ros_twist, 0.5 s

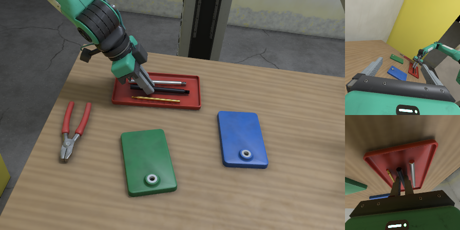R 484 -194 23, -1 55 -84, -100 0 1, 11. L 655 270 239, 19 -98 -7, -93 -20 32, 110. Camera 1148 -179 613, -69 5 -72, -1 100 8

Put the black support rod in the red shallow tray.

right_twist: {linear: {x: 0.000, y: 0.000, z: -0.004}, angular: {x: 0.00, y: 0.00, z: 0.00}}
right_gripper: {position: 0.026}
left_twist: {linear: {x: 0.000, y: 0.000, z: 0.000}, angular: {x: 0.00, y: 0.00, z: 0.00}}
left_gripper: {position: 0.110}
